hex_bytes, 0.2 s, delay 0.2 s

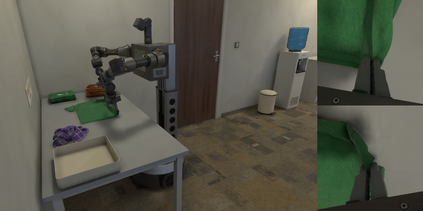R -496 586 1867, 19 98 -2, 88 -16 45, 4. L -350 616 1543, 9 97 22, 88 -18 43, 3. Base. Camera 1454, -1 36 93, 100 2 0

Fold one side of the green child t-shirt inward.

7FF6FE7B575E7FD80DF1A8077737CD75E8097E0F1E800800800
